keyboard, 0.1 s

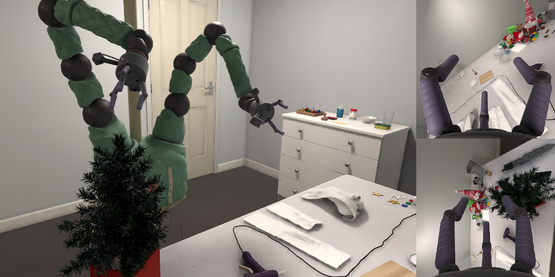R -211 127 808, -3 58 -81, -85 41 32, 70. L 253 244 1119, 33 14 -93, -94 3 -33, 102. Camera 1413, 0 27 96, 100 -2 0

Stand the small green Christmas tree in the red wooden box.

R> z31
